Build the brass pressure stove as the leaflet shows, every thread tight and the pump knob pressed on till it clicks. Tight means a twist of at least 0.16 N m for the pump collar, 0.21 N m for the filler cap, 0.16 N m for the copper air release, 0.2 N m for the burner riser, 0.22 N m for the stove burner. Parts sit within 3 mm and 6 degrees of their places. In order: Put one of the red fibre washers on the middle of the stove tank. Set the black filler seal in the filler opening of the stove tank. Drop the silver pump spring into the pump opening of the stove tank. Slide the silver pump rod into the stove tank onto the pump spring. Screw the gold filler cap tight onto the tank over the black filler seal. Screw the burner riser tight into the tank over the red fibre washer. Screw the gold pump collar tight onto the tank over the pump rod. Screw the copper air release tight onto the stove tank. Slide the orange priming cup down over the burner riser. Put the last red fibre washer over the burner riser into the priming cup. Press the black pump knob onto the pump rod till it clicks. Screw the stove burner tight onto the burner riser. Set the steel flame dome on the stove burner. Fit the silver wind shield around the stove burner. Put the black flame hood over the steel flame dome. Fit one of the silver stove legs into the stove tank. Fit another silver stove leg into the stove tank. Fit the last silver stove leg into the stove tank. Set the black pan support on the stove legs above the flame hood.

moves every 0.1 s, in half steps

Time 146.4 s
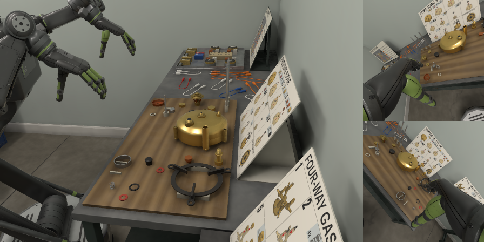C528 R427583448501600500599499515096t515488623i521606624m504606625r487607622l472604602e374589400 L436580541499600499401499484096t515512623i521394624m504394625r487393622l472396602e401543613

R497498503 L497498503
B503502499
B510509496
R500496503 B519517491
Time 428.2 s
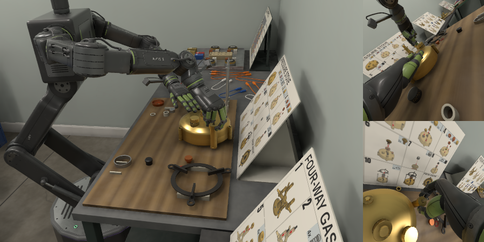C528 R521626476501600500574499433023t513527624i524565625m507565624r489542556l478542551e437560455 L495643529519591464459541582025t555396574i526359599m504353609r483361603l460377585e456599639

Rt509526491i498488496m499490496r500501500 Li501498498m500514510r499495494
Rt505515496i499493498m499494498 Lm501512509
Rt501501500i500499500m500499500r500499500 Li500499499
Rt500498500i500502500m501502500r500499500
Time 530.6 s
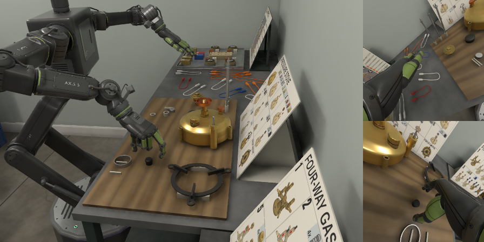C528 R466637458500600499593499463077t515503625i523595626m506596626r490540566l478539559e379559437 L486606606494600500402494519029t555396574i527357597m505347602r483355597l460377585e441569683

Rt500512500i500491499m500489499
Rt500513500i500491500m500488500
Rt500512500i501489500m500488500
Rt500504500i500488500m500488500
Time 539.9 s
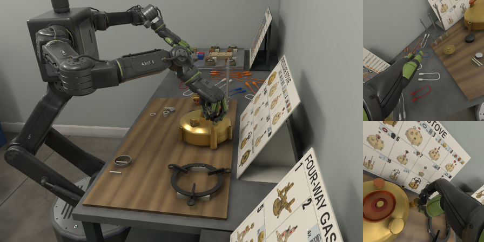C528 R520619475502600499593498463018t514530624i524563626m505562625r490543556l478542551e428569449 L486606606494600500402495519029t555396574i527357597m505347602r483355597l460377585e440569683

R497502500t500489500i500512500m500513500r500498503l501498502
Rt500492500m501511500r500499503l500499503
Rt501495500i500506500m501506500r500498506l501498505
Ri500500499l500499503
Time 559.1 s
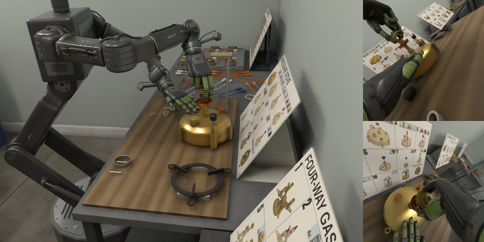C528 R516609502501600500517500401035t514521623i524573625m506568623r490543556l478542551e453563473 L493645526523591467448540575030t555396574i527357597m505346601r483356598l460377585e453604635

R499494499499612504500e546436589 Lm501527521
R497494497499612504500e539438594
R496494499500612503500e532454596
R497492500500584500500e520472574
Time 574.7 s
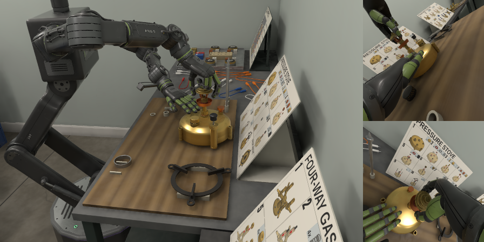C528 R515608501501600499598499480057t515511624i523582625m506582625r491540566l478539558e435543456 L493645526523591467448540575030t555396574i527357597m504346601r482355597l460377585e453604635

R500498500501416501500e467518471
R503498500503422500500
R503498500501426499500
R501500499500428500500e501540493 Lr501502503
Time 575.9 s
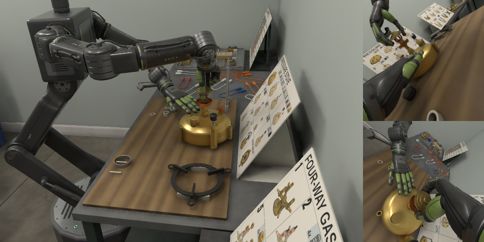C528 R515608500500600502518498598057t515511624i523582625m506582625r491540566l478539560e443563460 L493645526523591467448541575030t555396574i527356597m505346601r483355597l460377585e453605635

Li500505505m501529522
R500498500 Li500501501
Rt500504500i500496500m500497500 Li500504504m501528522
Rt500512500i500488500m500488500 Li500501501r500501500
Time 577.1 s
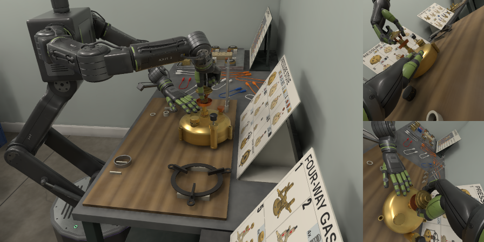C528 R515609499500600500543500590037t515520624i524575625m506569624r490540561l479539555e437563455 L493645526523591467448541575029t555396574i527357597m504346601r482355597l460377585e453605636

R499494504501588499500r500501497l500500498 Li500502502r500501501
R502496504501584499500t502516497l500500498
R502496504500582500500t503516497r500501497l500501498 Lr500502503
R502494504500582500500 Li500501502m502527522
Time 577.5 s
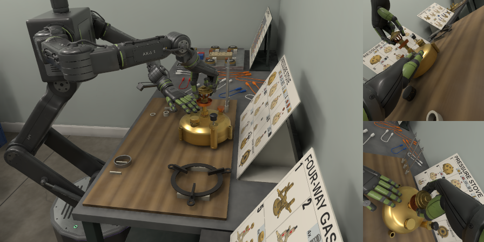C528 R515609500501600500588499547037t514520624i524574625m506569623r490541558l479539553e430560450 L493645526523591467448540575029t555396574i527357597m504346601r482355597l460377585e453605636

R503494503500584500500 Lr500501502
R503496503500588500500r500501499l500501499
R503496503500592500500 Lm502528522r500501501
R503496503499600501500 Lr501503503
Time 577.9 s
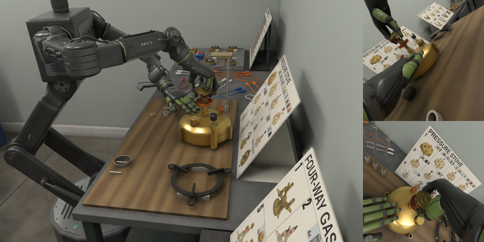C528 R515609501501600501599499485037t514520624i524575625m506569623r490542557l478541552e433558452 L493645526523591467448540575030t555396574i527356597m504346601r482355597l460377585e453605636

R504494501499608501500r499501499l500501499e566486556 Lr501502502
R503494500499612501500 Lr500501501
R503494500497612503500e571490577 Lm502528522r500501501
R504496498497612503500
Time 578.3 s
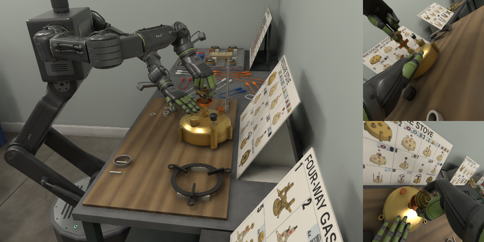C528 R515609502501600500558500419037t514520624i523575625m506569623r490543556l478542551e447556465 L493645526523591467448540575030t555396574i527356597m504346601r483355597l460377585e453604635

R501496499497612503500e560478589
R500496497499612501500e552458592 Lr500502502
R500494497500612503500t505516497e544454595 Li500501501
R500494497500612503500e537462600
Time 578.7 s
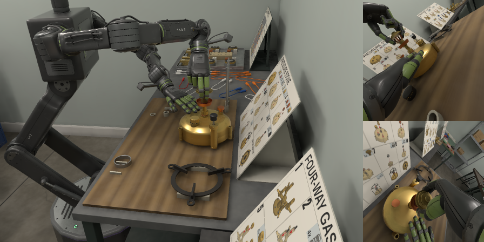C528 R517609502500600499480500402037t514520624i523574625m506569623r490543556l478542551e458550484 L493645527523591467448540575030t555396574i527356597m505346601r483355597l460377585e453604635

R500494497499608501500e531492592
R499492499500572500500 Li500502502m501529522
R497494497501528501500
hold
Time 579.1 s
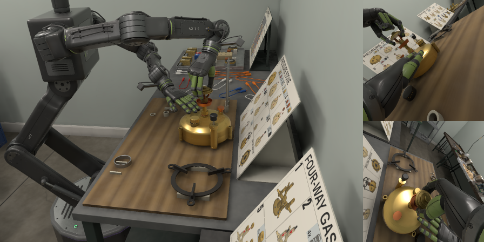C528 R517609501500600499434499425037t515520624i523575625m506569623r490543556l478542551e462550496 L493645526523591467448541575029t555396574i527357597m505346602r483355597l460377585e453604635

hold
R497494497501496501500t502513498i499492499 Li499501501m501528522
R497494497501484501500t501505500i500497500m500499500
R497494497501448501500t500499500i500501500m500501500
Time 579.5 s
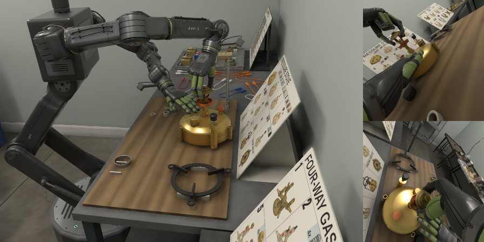C528 R517609501500600499436499423037t515520624i523575625m506569623r490543556l478542551e462549495 L493645526523591467448540575029t555396574i527357597m505346602r483355597l460377585e453604635

R498494496501412501500t500498500i500503500m500503500e473458446
R500496497500394500500t500496500i500504500m500505500 Lm501528522r499501502
R497498500500392500500t499494500i500506500m500512501r500499502l500499501
R497498500501392501500t499494500i500504500m500511501r500498506l501498505e453474426
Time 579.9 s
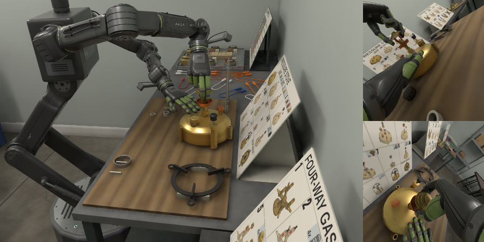C528 R517608501500600499505499400049t516514624i523580625m506576624r490542556l478542551e455542482 L493645526523591467448540575029t555396574i527357597m504346601r482355597l460377585e453604635

R497500500501392501500m500507501r500499505l501498504 Lr500501501
R497500500500392500500t500499500l500500504
R497500500500392500500t500501500r500500502l500499504e436506419 Lr500501500
R499500501500392500500r500500502l501499504 Lr500501500
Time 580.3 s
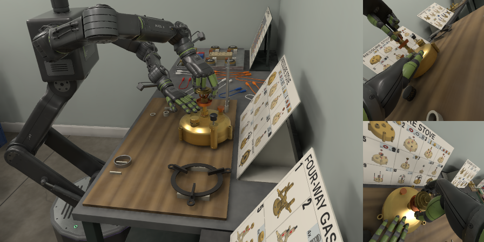C528 R516608501500600499576499435057t515510624i523582625m506583625r490541562l478540557e443540465 L493645526523591467448540575029t555396574i527357597m504346601r482355597l460377585e453604635

R499500501500394500500r500500502e438520434 Lm502527522r500502501
R500498500501404499500r500500502
R501498499501414499500r500500502 Lr501501501
R501500499501422501500 Lr501500501
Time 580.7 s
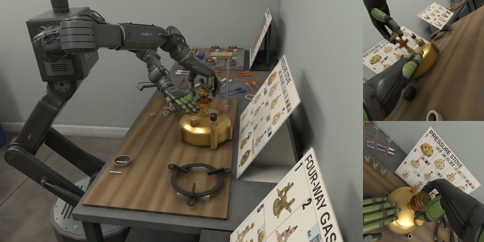C528 R515608501501600499600499502056t515511624i523582625m506583625r490541564l479539559e432545454 L493645526523591467448540575030t555396574i527356596m504346601r482355597l460377585e453604635

R501500499501426501500 Li500501502
R501498499501430499500r500499501 Lm502528523r500501502
R500498500500428500500e502540494 Lr500502503
R500498500500424500500e513554501 Lm501529523
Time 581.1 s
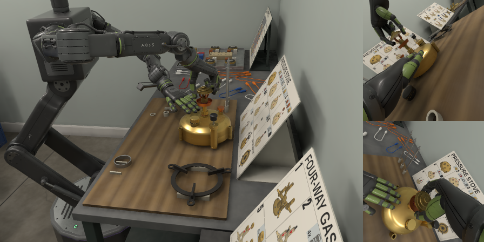C528 R515608500501600500585499553056t515511624i523582625m506583625r490540566l479539559e430551451 L493646527523591467448540575030t555396574i527356597m504346601r482355597l460377585e453605636

R500500500500420500500e528562511 Li500503503r500502502
R501500501500414500500e545562527 Lr500503503
R500502500500402500500 Li500502502r500502502
R499500501500418500500 Li500501501
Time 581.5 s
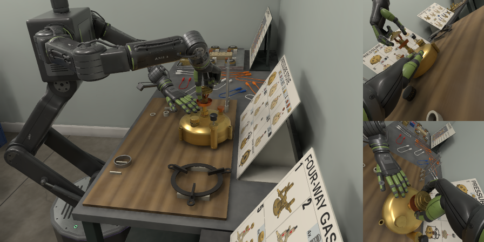C528 R515608500500600501545499589056t515511624i523582625m506583625r490540566l479539559e439563457 L493645526523591467448541575029t555396574i527357597m504346602r482355598l460377585e453605636

R500496503501456499500
hold
hold
R499498501
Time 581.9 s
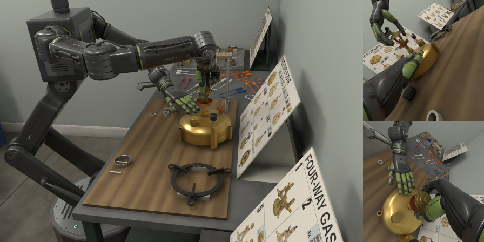C528 R515608499501600502517498598056t515511624i523582625m506583625r490540566l479539559e443563460 L493645526523591467448541575030t555396574i527357597m504346602r482355598l460377585e453605636

hold
Rt500506500i500494500m500494500 Lr501501501
Rt500512500i500488500m500488500
Rt500511500m500489500 Lm502528522
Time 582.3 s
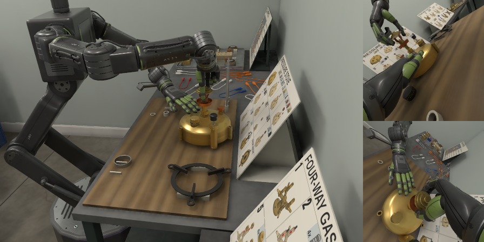C528 R515608500501600501518499598046t515516625i523576626m506577625r490540566l479539559e443563460 L493645526523591467448541575030t555396574i527357597m504346601r483355597l460377585e453605636

Rt500503500i500501500m500501500
Rt500508498i500499499m500503499r500500498l500501498
R500498503499500501500t501515497i499495499m500499499r500500497l501500497
R500498503499506501500i499494499r500500497l501500497
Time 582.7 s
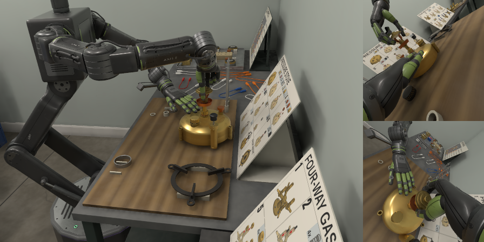C528 R515609499500600501518499598041t515519624i524576625m506574624r490540564l479539558e443563460 L493645526523591467448541575030t555396574i527357597m505346601r483355597l460377585e453605636

R500496503500542500500t501516497i499490499m500493499r500500497l501500497
R500496503499582499500r500500497
R500496503499594499500r500500497l500500498 Li499501501m501527521r500502502
R502496504501588499500t501515497i499490498r500501497l500500498
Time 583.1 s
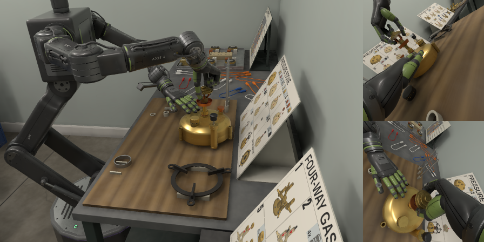C528 R515609499500600500561500579037t515520624i524575625m506569624r490540560l479539554e434562453 L493645526523591467448541575030t555396574i527357597m504346601r483355597l460377585e453605636

R502496504501582499500l500501498e468476479
R502494504500580500500t501516497r500501498l500501498
R503494503500580500500
R503494503500582500500i499492499r500501498l500501499
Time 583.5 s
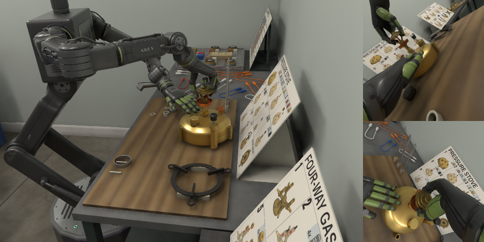C528 R515609500501600500595499531036t514520624i524573625m506569624r490541558l479540552e430558450 L493645526523591467448540575030t555396574i526356597m504346601r482355597l460377585e453605636

R501496501499588501500 Lm502528522
R503496500499594501500
R503496500499600501500t503516497i498492499r499501499l500501499
R504496498499608501500 Li500502502
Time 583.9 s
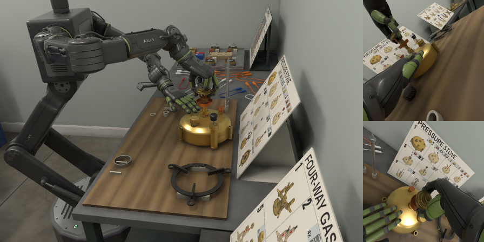C528 R515609501501600501594499465036t514520624i524574625m506569624r490542556l478541551e437556455 L493645526523591467448540575030t555396574i526356597m504346601r482355597l460377585e453605636

R504494498497612500500
R503494497496612502500
R501496496497612503500e567492584
R500496497500612503500e559474587
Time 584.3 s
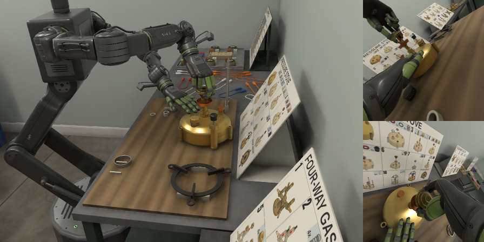C528 R516609502501600500538499408036t515520624i523573625m506569624r489542556l478542551e451556470 L493645526523591467448540575029t555396574i527357597m505346601r483355597l460377585e453605635

R498496496500612503500e551460591 Lm501529522
R498496496499614504500e543454600
R497494497499614504500e537470600
R497492497499606501500e530500586 Lm501528522
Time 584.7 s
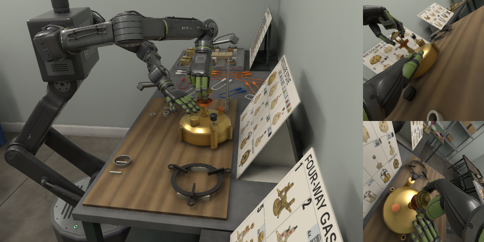C528 R517609501500600499459499409036t515520624i523574625m506569624r489542556l478542551e460548490 L493645527523591467448540575029t555396574i527357597m505346601r483355597l460377585e453604635

R497492497500568500500e519510551
Re505504518 Lr499501502
hold
hold
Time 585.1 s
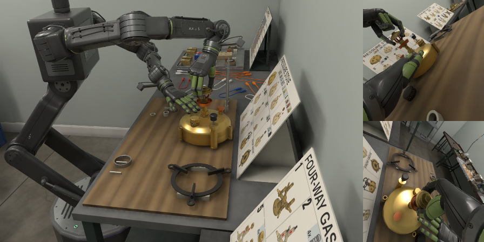C528 R517609501500600499434499425036t515520624i523574625m506569624r489542556l478542551e462549497 L493645526523591467448541575029t555396574i527357597m505346601r482355597l460377585e453605636

R499498499500500500500 Lr500501501
Lm500528522
Li500501502
hold
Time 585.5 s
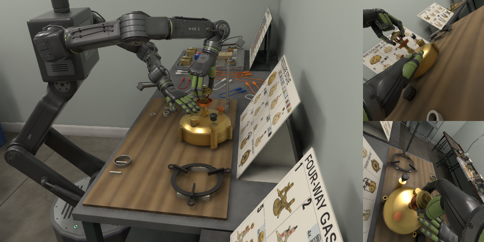C528 R517609501500600499434499425036t515521624i523574625m506569624r489542556l478542551e462550497 L493645526523591467448540575030t555396574i527357597m504346601r482355597l460377585e453605635

R499498499500500500500
Li500500501m501527522
Rt503515498i499491499m500497499r500501500
Li500502502
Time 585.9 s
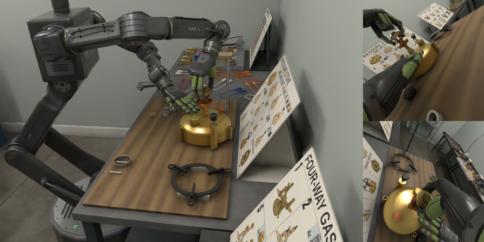C528 R517609501500600498434499425036t515521624i523574625m506569624r489543556l478542551e462550497 L493645527523591467448540575030t555396574i527356597m504346601r482355597l460377585e453605635

Rt503514498
R497496500501496501500t501507499i500496500m500499500 Li500501501m501528522r500501501
R496494499501492501500t499500500i500500499m500501500r500499500
R497494497501464501500t499498500i500502500m500503500 Lr500501501
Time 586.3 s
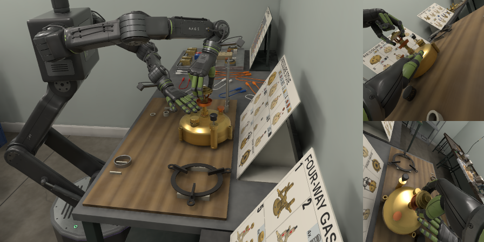C528 R517609501499600499436499423038t516519624i524575625m506569624r490543556l478542551e462549496 L493645526523591467448541575029t555396574i527357598m504346602r482355597l460377585e453605635

R499494499501424501500t499497500i500504500m500505500
R497496500501400501500t499494500i500508501m500511501r500499502l500499502e465460434 Li500500499
R497498500501392499500t499493500i500506500m500510501r500499504l500499503 Li500500499r500501501
R497498500501390499500t499494500i500503500l501498506e455466428 Li500500499
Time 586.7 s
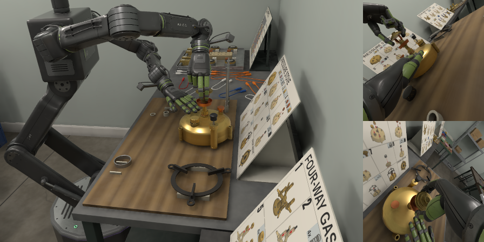C528 R517609501500600499497499400053t515512624i524582626m506580624r490541558l478541552e456542484 L493645526523591467448541575029t555396574i527357598m504346602r482355597l460377585e453605635

R500500500500392500500t500498500r500499506l501499504 Li500500499
R499500501500392500500t500501500m500501501l500500503 Li500500498r501501501
R499500501501392501500r500500504l500500502e439498421 Li501499497
R499498501500392500500r500500502 Li501498496m501528522
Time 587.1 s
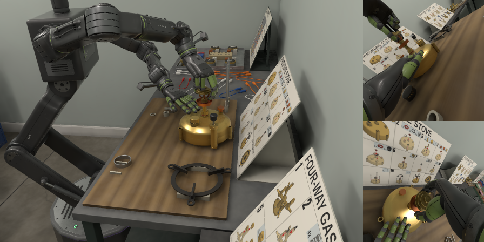C528 R516609501500600499571499429057t515511624i524582625m506582625r490540564l478540557e444539467 L493645526523591467448541575029t555396574i527357598m504346602r482355597l460377585e453605635

R500498500500394500500r500500502 Li501498495
R500498500501400499500l501500501 Li501497494
R499500499503410500500e454520456
R500500500501418501500 Li499501502
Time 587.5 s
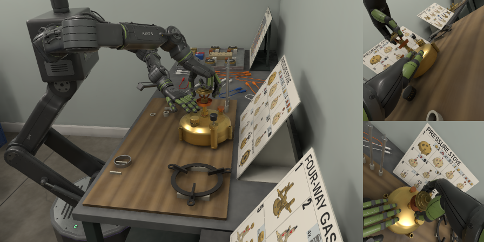C528 R515609501500600499600499496056t515511624i524582625m506582626r490540566l479540559e433544455 L493645526523591467448541575031t555396574i528354592m504346601r482355597l460377585e453605636

R503498500501426499500l500499501
R503498500501428499500
R501498499500430500500e498538490 Li500501502
R503498500500426500500e513554498
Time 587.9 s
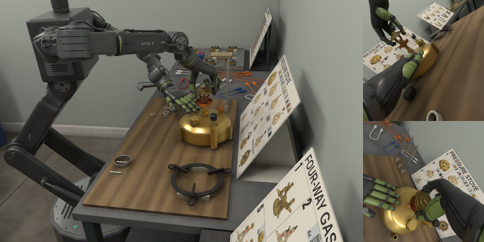C528 R515608501501600500588499548056t515511624i524582625m506582626r490540566l478539559e430549451 L493645526523591467448541575030t555396574i527356596m504346601r482355597l460377585e453605635

R501500499500422500500e520566505
R500500500500418500500e537562519 Lm501529522
R499500501500406500500e553552537 Li500500499r500502502
R500500503500406500500
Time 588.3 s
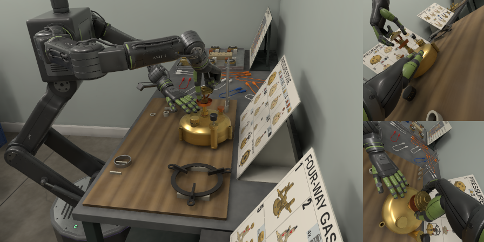C528 R515608500501600500543499590056t515511624i524582625m506582626r490540566l478539559e438562456 L493645526523591467448541575030t555396574i527356596m504346601r482355597l460377585e453605636

R500500503500440500500 Li500501500
R500498503500478500500
Li500500501r500502502
Li500500501
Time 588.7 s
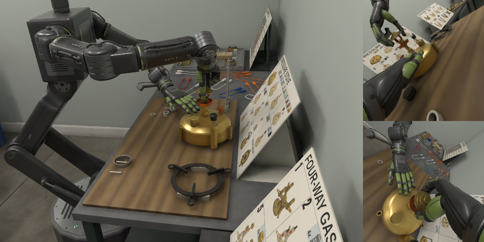C528 R516609500500600501517498598056t515511624i524582625m506582626r490540566l478539559e443564461 L493645526523591467448541575030t555396574i527357596m504346601r483355597l460377585e453605635

Lr500502503
Rt500501500i500499500m500498500
Rt500512500i500488500m500488500
Rm500488500 Lm501528522r500502502
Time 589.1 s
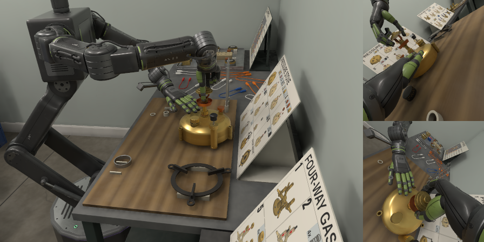C528 R516609500500600501518499598054t515512624i524581625m506581626r490540566l478539559e443564461 L493645526523591467448541575030t555396574i527356596m504346602r482355598l460377585e453605635

Rt500502500i500500499m500500499 Lr500501501
Rt501505499i499502500m500503499r500500498l501500499 Lr500501502
Rt501512498i499497500m500500499r500500497l501500497 Li500501501m502528522
Rt501516497i499494499m500495498 Lr500501501
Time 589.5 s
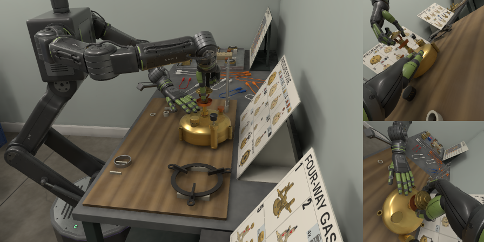C528 R516609499500600501518499598043t515518624i523576625m506575625r490540564l479539558e443564461 L493645526523591467448541575030t555396574i527356596m504346601r482355598l460377585e453605636

R500496503500526500500t501518497i500491499m500492499r500500497l501500497 Lr501504504
R499496504500570500500i500491499m500493499r500500497 Lr501503503
R499496504500592500500l501501498 Lr500501501
R499494504500590500500m500498499r500500497l500500498e448478462 Lm501527522r500501501
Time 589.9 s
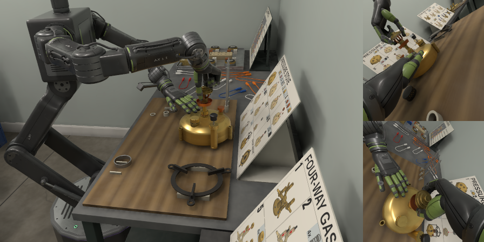C528 R515609499500600501549499587036t514521624i524575625m506568624r490540561l479539555e435563453 L493645526523591467448541575029t555396574i527357597m504346602r483355598l460377585e453605636

R500494506499584499500l500500498
R502494504499580499500t503516497i498491499r500501497l500500498
R502494504501580499500
R503494503500580500500
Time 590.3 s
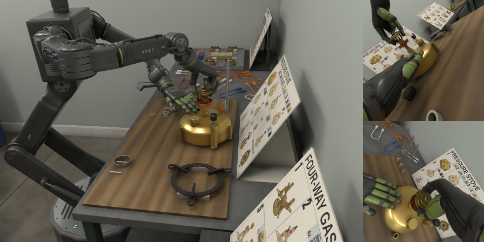C528 R515609500500600500590500543036t514520624i524575625m506568623r490540558l479539553e430559450 L493645526523591467448540575030t555396574i527356596m504346601r482355597l460377585e453605636

R503496503499584499500m500499500r500501498l500501499 Lm502529523
R503494503499590499500 Li500501502
R503494503499598501500
R504496501499606501500m500498500r499502499l500501499 Lr500502502
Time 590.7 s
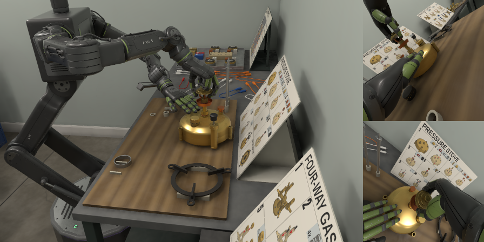C528 R515609501501600501596500472037t515520624i524575625m506569624r490541556l478540551e435557454 L493645526523591467448540575030t555396574i527356596m504346601r482355597l460377585e453605636

R504496501497612500500e570486565
R506494500497612500500
R504494498497612503500 Lr500502502
R501496499499612504500e563482588
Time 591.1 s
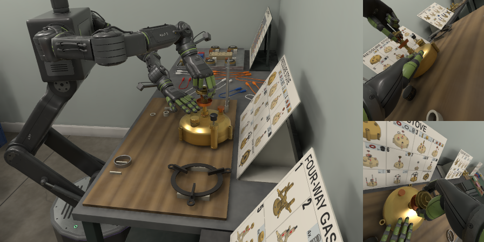C528 R516609502501600500546499411037t514520624i524574625m506569624r490543556l478541551e450556469 L493645527523592467448540575030t555396574i527356597m505346601r482355597l460377585e453605635

R501496499499612501500e555458595 Li500501501
R500494497499612501500e547458595 Lr500502503
R500494497499614501500e538466598 Li500501500
R500494497499612501500e534486597 Li499502501m501529522
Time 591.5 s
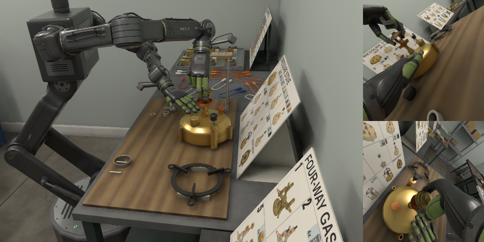C528 R517609502500600499476499403036t514521624i524574625m506569624r490543556l478541551e460549488 L493645527523591467448540575030t555396574i527357597m505346601r482355598l460377585e453604635

R499492499500582500500t504515497m500498499 Li499501499r500502502
R497492497501538501500 Li499500499r500501501
R497492497501510501500 Li499499497
Li500499496r500501501
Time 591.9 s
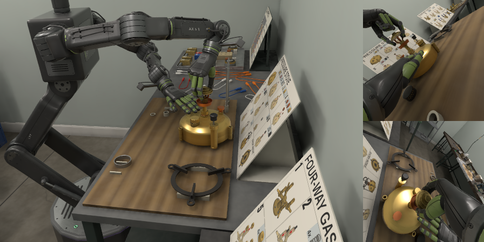C528 R517609501499600499434499425036t516521624i524575625m506569624r490543556l478541551e462550497 L493645526523591466448541575029t555396574i527357598m505347602r482356598l460377585e453605636

Li500498495m501527521
R499494499500498500500t501507499i499496499m500499500 Li500497494
R497494497500492500500t500499500i500501500m500501500 Li500500499
R497494497500466500500t500498500i500502500m500502500 Li500500502
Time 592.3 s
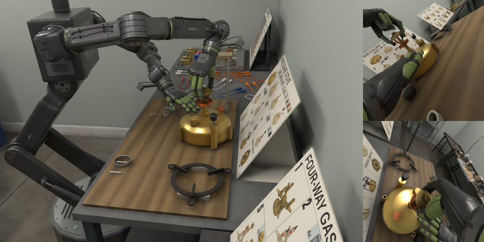C528 R517609501499600499436499423039t516519624i524576625m506569624r490543556l478541551e462550496 L493645527523591467448541575031t555396574i527355593m505346601r483355597l460377585e453605635

R499496499500430500500t500497500i500504500m500504500e479462460 Li500500502m500528522
R499498499500408500500t499494500i500508500m500511501r500498502l500499501 Li500502503r500502501
R499498499501400501500t498493500i500505500m500511501r500499504l500499503
R497500500501400501500t498494500r500497504l501498506
